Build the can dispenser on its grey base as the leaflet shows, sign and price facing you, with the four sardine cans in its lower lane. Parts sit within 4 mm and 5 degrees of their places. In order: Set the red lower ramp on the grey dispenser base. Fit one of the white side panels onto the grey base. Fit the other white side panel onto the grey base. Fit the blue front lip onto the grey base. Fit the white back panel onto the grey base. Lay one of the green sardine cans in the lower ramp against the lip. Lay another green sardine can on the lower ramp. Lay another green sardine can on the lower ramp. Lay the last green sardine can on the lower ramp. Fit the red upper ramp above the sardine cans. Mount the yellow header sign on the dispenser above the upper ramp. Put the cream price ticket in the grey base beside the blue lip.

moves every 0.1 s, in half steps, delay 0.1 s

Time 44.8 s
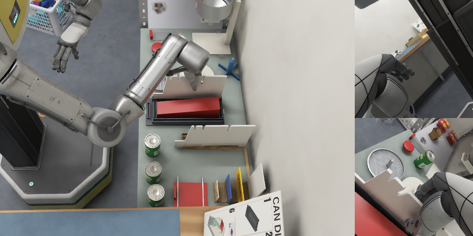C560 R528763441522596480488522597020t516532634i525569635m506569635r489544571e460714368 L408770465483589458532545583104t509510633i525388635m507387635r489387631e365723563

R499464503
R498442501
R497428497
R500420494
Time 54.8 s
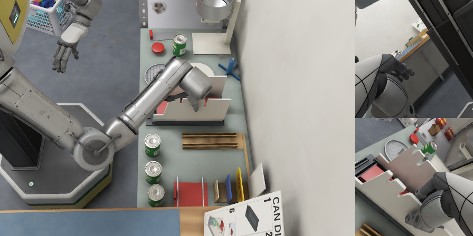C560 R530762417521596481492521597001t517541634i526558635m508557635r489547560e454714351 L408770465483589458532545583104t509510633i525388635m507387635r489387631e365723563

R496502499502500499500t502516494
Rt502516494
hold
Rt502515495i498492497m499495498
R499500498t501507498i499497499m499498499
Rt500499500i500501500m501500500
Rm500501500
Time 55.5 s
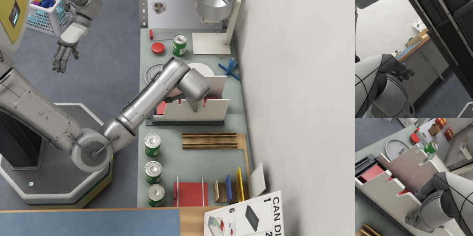C560 R529763417522596482492520598001t517540634i526558636m507557635r489547559e453715351 L408770465483589458532545583104t509510633i525388635m507387635r489387631e365723563

R500500500i500501500
Rt500500499i500501500m500501500
Rt500499500i500502500m500502500
R498488501t499495500i500506500m500507500r500499502
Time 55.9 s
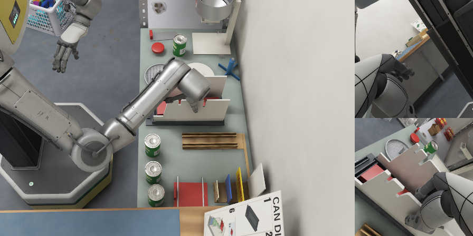C560 R529763417522596482492520598005t516538634i526560636m507558635r489547560e453715351 L408770465483589458532545583104t509510633i525388635m507387635r489387631e365723563

R497474503t499492500i500508500m500510500r500496504
R496450501i500507500r500497509
R497430499t500498500m499504500r500498508
R497424499t500501500r500500506
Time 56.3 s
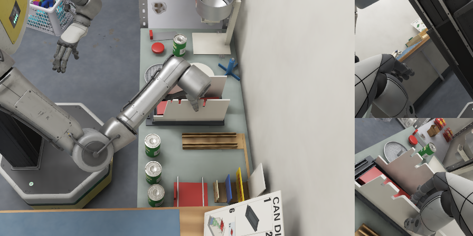C560 R529758417522596482492520598020t515531634i526567635m508568635r489543564e454713350 L408770465483589458532545583104t509510633i525388635m507387635r489387631e365723563

R497432499r500500503
R497456499r500500502
R499480498
hold
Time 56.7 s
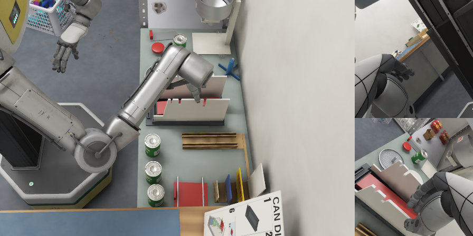C560 R529745417522596482492520598020t516532634i526569636m507568635r489543571e458709348 L408770465483589458532545583104t509510633i525388635m507387635r489387631e365723563

hold
hold
Rt500498501i500504501m500499499
Rt498488502i499516503m499488490
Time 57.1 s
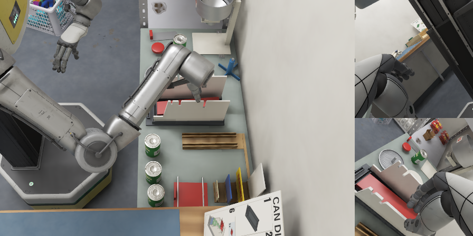C560 R529745417522596482492520598020t516532634i526569636m507568635r489543571e458708348 L408770465483589458532545583104t509510633i525388635m507387635r489387631e365723563

Rt495473502i496530502m499478470
Rt494465499i492535498m500480454
Rt495470497i493527496m501492459
Ri494514496m501500479
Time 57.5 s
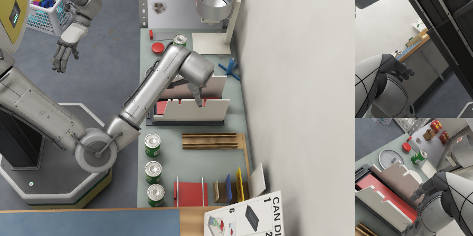C560 R529745417522596482492520598056t510502636i520603637m506545596r489543571e458708348 L408770465483589458532545583104t509510633i525388635m507387635r489387631e365723563

Rm501500494
Rt500497499m500501497
Ri500501500m500501497
R499496498500502500500t500504500i500493501
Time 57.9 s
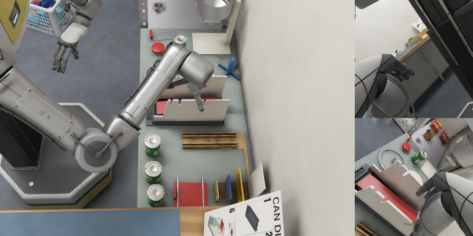C560 R529745417522596482492520598072t509491633i516612634m507546583r489543571e458708348 L408770465483589458532545583104t509510633i525388635m507387635r489387631e365723563

R501488496502510499500t501508501i500489502
R503482486506518498500t502511501i500487501
R507482472508528497500t502511500i500489500
R514486457512536498500t502510500i500490500
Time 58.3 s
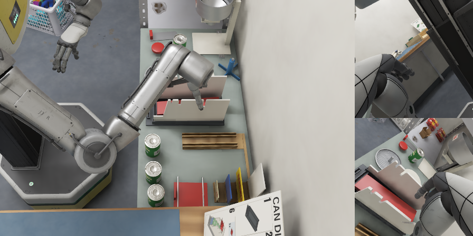C560 R530742415521596482501518598057t510500634i516599636m507547581r489543571e456709346 L408770465483589458532545583104t509510633i525388635m507387635r489387631e365723563

R521494441514544497500t502510500i500490500
R527500428516550496500t502510500i500490500e463524480
R531506423514550497500t502511500i500489500e462526482
R533512420514550497500t502510500i500489500
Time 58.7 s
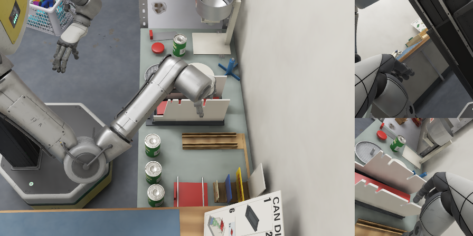C560 R534741405517597485529509595041t512511634i516588636m507547581r489543571e450712342 L408770465483589458532545583104t509510633i525388635m507387635r489387631e365723563

R533518420514550497500t501509500i500489500
R533520422514548497500t501508500i500489500
R531522423511546496500t501507500i500489500
R532524424511544496500t501508500i500494499
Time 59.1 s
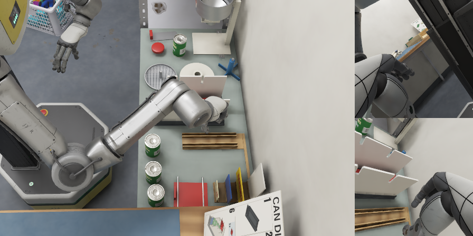C560 R541745388514599490561499579022t514522634i516575636m507547580r489543571e443717339 L408770465483589458532545583104t509510633i525388635m507387635r489387631e365723563

R532530424511544496500t501509500i500495499
R533530426509544497500t500500499i501496499
R533534428509544497500t500503499i501491499m500500498r500500499
R534534430509544497500t500501500i500500501m500500499r500500501
